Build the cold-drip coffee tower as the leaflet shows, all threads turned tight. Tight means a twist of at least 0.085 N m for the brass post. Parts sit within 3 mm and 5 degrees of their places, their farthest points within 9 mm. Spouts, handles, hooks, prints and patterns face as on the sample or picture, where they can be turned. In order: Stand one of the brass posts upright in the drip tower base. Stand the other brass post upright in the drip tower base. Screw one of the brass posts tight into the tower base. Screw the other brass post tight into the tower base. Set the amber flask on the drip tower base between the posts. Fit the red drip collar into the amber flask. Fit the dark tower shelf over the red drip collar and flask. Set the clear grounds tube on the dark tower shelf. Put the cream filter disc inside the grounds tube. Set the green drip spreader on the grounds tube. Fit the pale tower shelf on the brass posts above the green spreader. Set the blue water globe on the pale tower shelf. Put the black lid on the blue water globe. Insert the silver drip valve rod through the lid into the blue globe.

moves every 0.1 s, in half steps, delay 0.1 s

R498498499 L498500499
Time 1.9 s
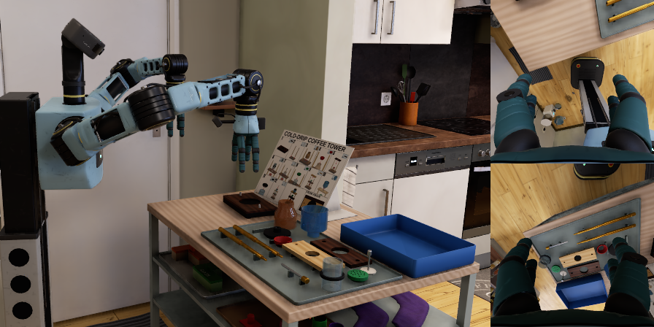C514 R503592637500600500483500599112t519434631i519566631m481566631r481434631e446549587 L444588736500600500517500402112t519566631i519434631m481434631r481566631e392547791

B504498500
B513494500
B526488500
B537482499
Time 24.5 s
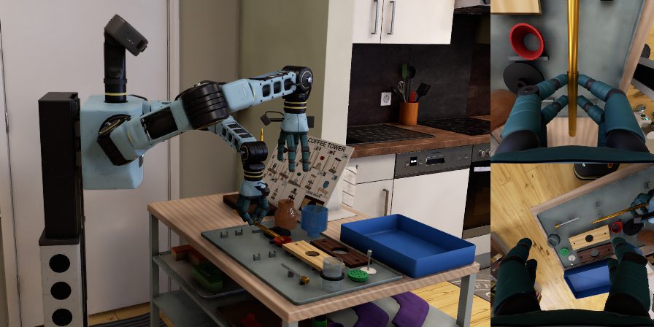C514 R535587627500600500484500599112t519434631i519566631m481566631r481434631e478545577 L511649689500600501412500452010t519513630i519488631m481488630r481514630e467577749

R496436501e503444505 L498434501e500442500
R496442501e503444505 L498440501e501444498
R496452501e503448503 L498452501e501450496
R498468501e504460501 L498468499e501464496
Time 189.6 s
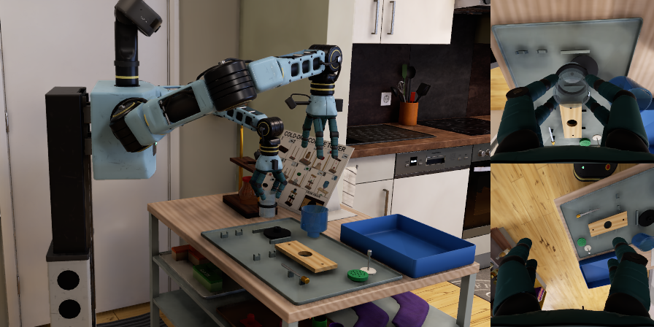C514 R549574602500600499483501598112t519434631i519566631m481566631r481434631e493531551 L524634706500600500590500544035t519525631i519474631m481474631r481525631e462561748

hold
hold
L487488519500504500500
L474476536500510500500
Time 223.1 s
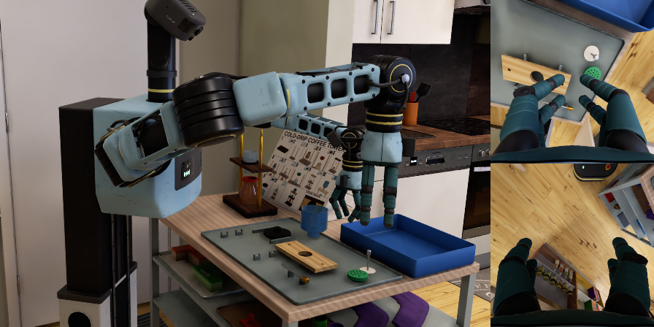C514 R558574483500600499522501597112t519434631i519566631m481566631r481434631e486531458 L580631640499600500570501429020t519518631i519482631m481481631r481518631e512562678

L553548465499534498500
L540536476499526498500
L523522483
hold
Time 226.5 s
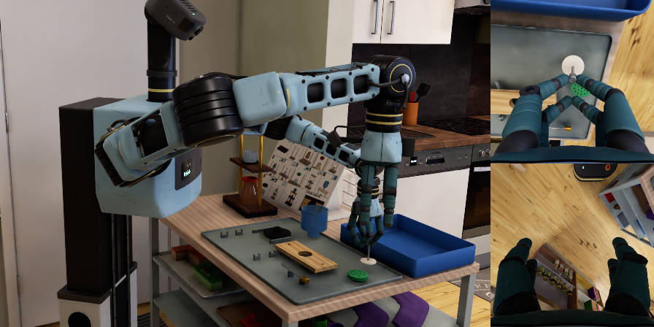C514 R558574483500600500522501597112t519434631i519566631m481566631r481434631e486531458 L589645634501600500554500416007t519512630i519489631m481493629r481506629e523567668

L443390464t500491497i500514494m500509496r500491496
L440388461t500491496i500515493m500510495r500490495
L438388460
L440390463
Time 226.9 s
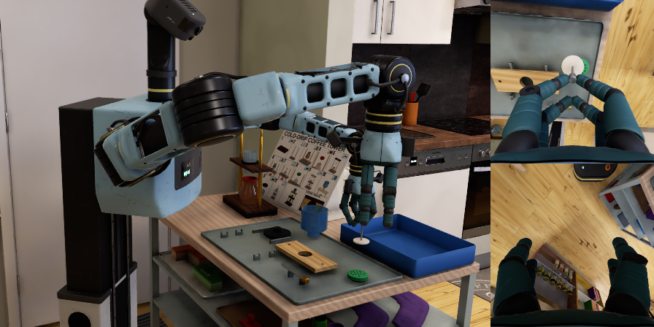C514 R558574483500600500522501597112t519434631i519566631m481566631r481434631e486531458 L581628629501600500554499416006t519512630i519489631m481494629r481506629e518561673

L443398466
L450412470
L461430475
L470446480
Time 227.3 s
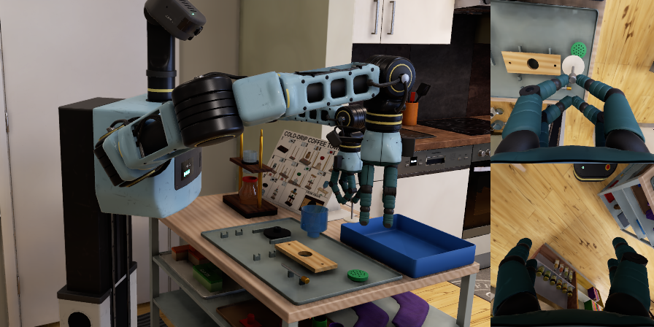C514 R558574483500600500522500597112t519434631i519566631m481566631r481434631e486531458 L572611623501600500554499416006t519511630i519489631m481494628r481506629e515558676

L480468488
hold
hold
hold
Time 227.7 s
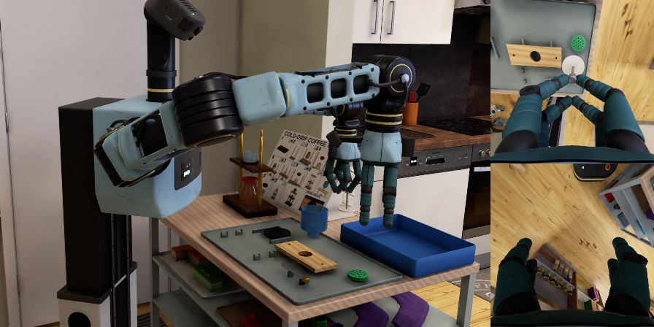C514 R558574483500600500522501597112t519434631i519566631m481566631r481434631e486531458 L568604621501600500554500416006t519511630i519489631m481494628r481506629e515556676

B499501501
B494507506
B485517516
B475528528
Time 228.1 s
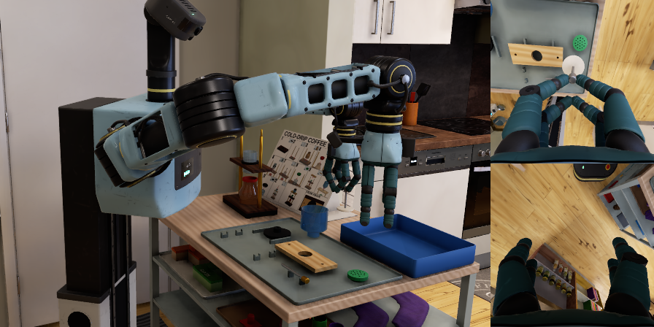C514 R558574484500600500521500598112t519434631i519566631m481566631r481434631e486531459 L567604623500600501555500416006t519511630i519489631m481494628r481506629e514556677

B466537537
B461543541
B461543541
B465538538
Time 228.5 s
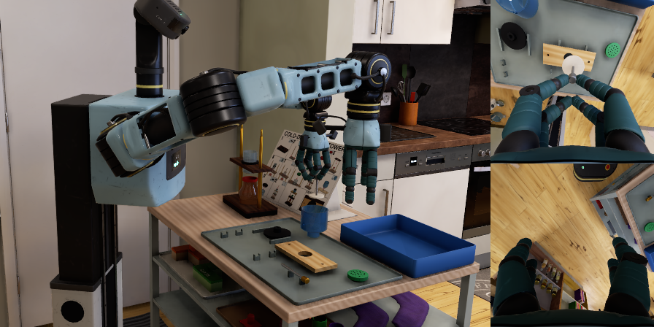C514 R555573517500600499511501599112t519434631i519566631m481566631r481434631e486531480 L549604656500600500563500423006t519511630i519489631m481494628r481506629e493556700

B472530530
B483519519
B493509508
B497510508
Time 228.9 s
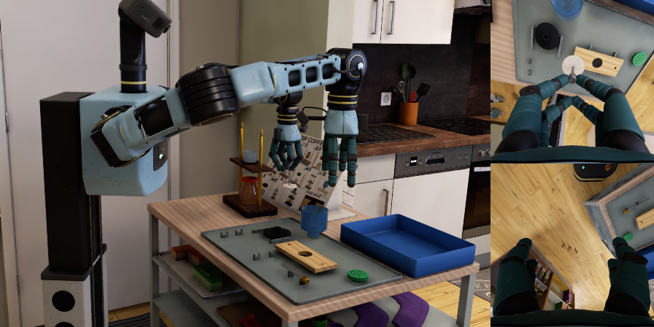C514 R550573539500600499503501600112t519434631i519566631m481566631r481434631e486531499 L534604677501600500569499428006t519511630i519489631m481494628r481506629e473556719

L504500495502500501500 B495521516
B491536528
B488547536
B486553540
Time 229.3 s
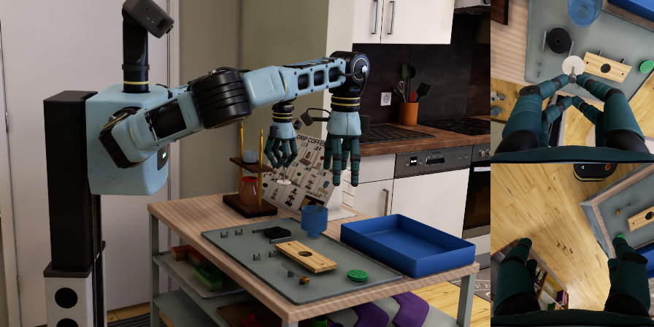C514 R553575553499600501498499600112t519434631i519566631m481566631r481434631e488531510 L529604690500600501573501432006t519511630i519489631m481494628r481506629e466556729

B485553541
L500496492 B486549537
B489540531
B493527521
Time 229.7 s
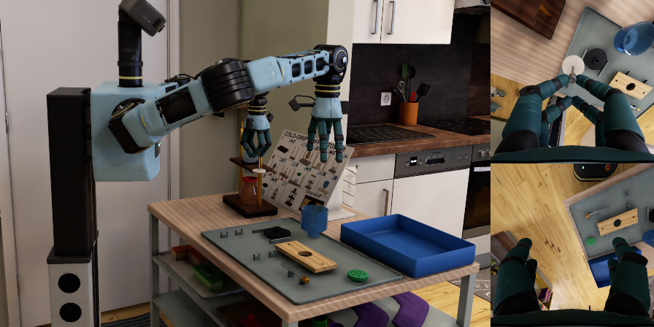C514 R550573593500600499486501599112t519434631i519566631m481566631r481434631e492531540 L511604726500600500580500440006t519511630i519489631m481494628r481506629e445556755

B496513511
hold
hold
Lt500492497i500516492
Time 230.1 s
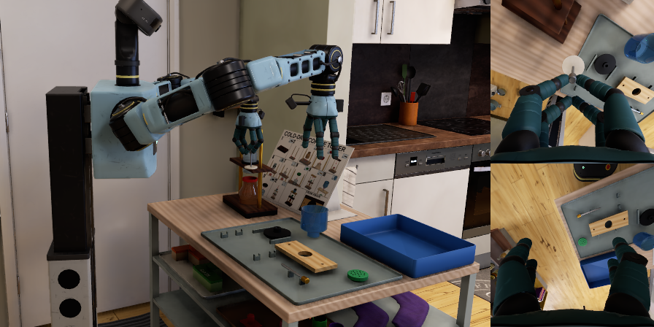C514 R550574601500600499484501599112t519434631i519566631m481566631r481434631e492531550 L507604732500600500582500443006t519511630i519489631m481494628r481506629e437556763

hold
hold
hold
hold
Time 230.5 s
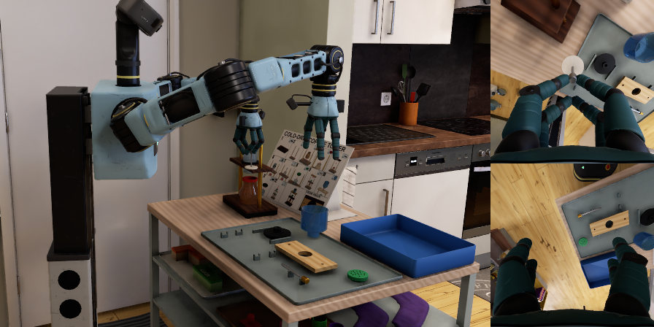C514 R550574601500600499484501599112t519434631i519566631m481566631r481434631e493531550 L507604732500600500582500443006t519512630i519489630m481494628r481506629e437556763

hold
hold
hold
hold
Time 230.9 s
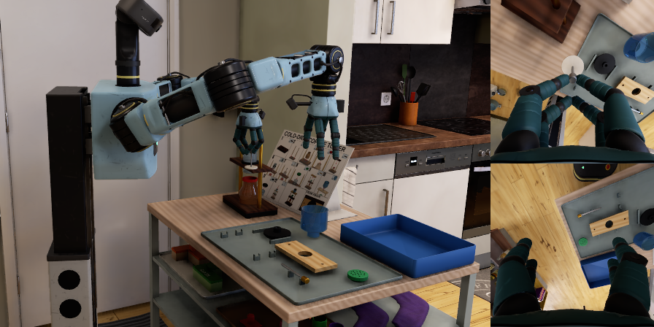C514 R550574600500600500484500599112t519434631i519566631m481566631r481434631e493531550 L507604732500600501582500443006t519512630i519489630m481494628r481506629e437556763

hold
L494492523500504500500
L489486549500510500500
L482476582500516500500
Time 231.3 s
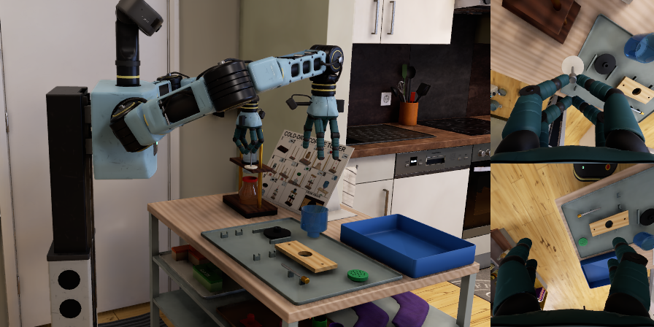C514 R550574601500600499484501599112t519434631i519566631m481566631r481434631e493531550 L507603734500600500581500442006t519512630i519489630m481494628r481506629e437556763

L477470608500520500500
L474464626500524500500
L473462629500524500500
L475466622500524500500
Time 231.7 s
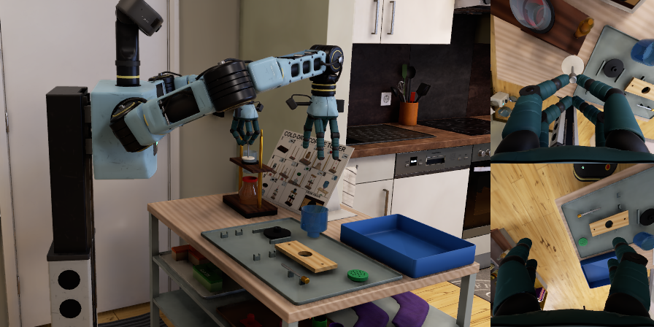C514 R549574601500600500484500599112t519434631i519566631m481566631r481434631e493531550 L504599752500600500574500433006t519512630i519489630m481494628r481506629e430556765

L477468608502520501500
L481474586502516501500
L485480564502512501500
L490488537
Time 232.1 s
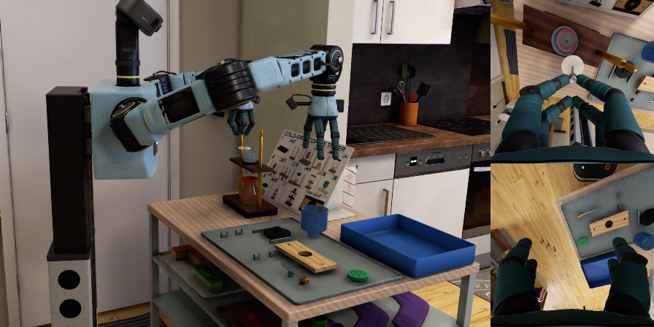C514 R550574601500600499484501599112t519434631i519566631m481566631r481434631e493531550 L500594769500600499566500425006t519512630i519489630m481494628r481506629e425556765

L495492517502504499500
hold
hold
hold
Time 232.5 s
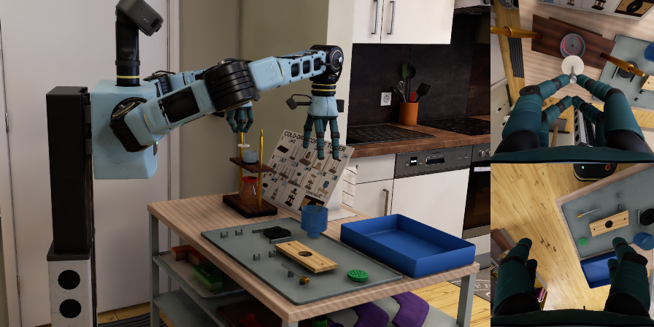C514 R550574601500600499484501599112t519434631i519566631m481566631r481434631e493531550 L499593773500600500564500423006t519512630i519489630m481494628r481506629e425556765

L514502510
L527506522
L536510528
L534512526
L522512516
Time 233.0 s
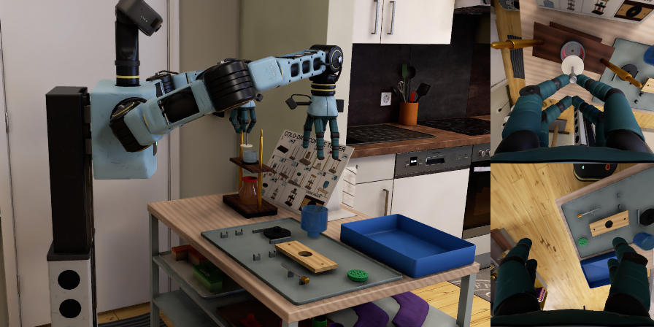C514 R549574601500600499484501599112t519434631i519566631m481566631r481434631e493531550 L503594776500600500564500423006t519512630i519489630m481494628r481506629e429556765

L511512507
L500512500502500501500
L497512497
L497514497
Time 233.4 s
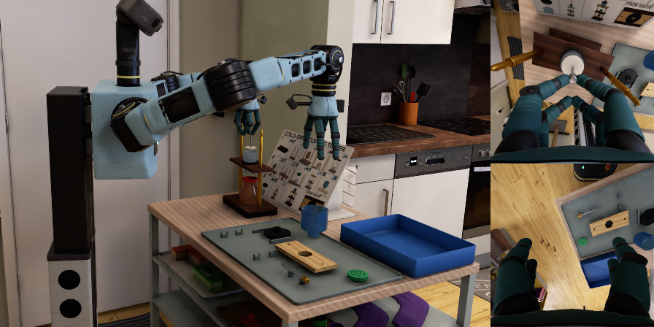C514 R550574601500600499484501599112t519434631i519566631m481566631r481434631e493531550 L506596778500600500564500423006t519512630i519489630m481494628r481506629e432556764

L499520498
L501534498
L501552498
L499566498
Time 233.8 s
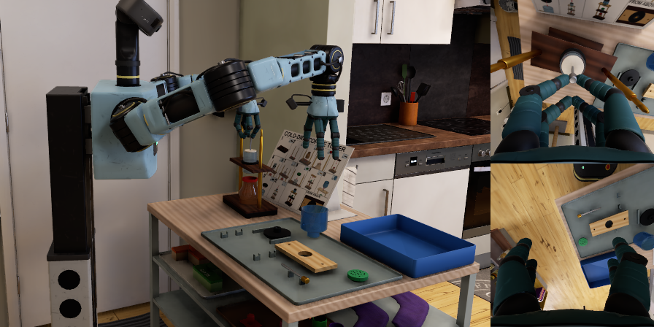C514 R550574601500600499484501599112t519434631i519566631m481566631r481434631e493531550 L506600778500600500564501423006t519512630i519489630m481494628r481506629e432557764

L499570498
L499564498
L499550498e504504501
L499530498
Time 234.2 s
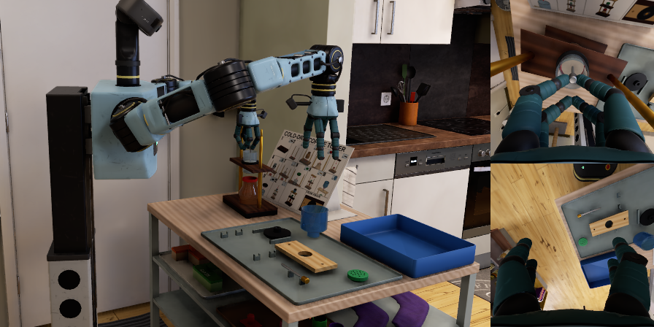C514 R550574601500600499484501599112t519434631i519566631m481566631r481434631e493531550 L506611778499600500564501423006t519512630i519489630m481494628r481506629e431559765

hold
hold
hold
hold
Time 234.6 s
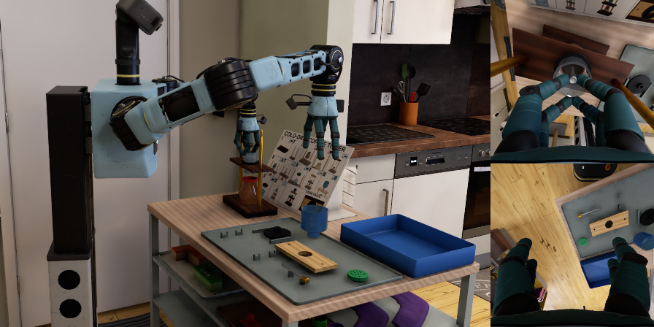C514 R550574601500600499484501599112t519434631i519566631m481566631r481434631e493530550 L507615778500600500564501423006t519512630i519489630m481494628r481506629e431559765

L499498498
hold
L499498496
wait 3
Lt500493498i500512495m500507497r500493497
Lt500498499i500504498m500502499r500497499
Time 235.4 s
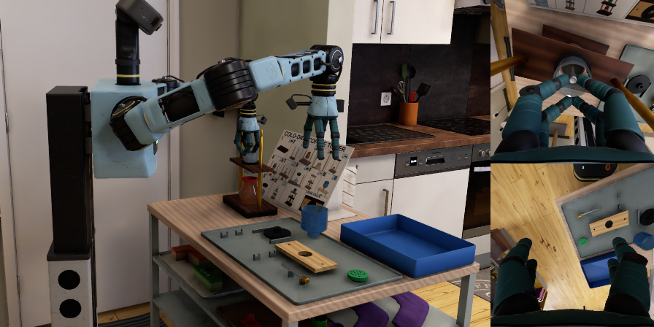C514 R550574601500600499484501599112t519434631i519566631m481566631r481434631e493531550 L507615778500600500564501423006t519512630i519489630m481494628r481506629e431559765

Lt500501500i500499500m500499500r500501500
Lt500502500i500498500m500498500r500502500
hold
hold
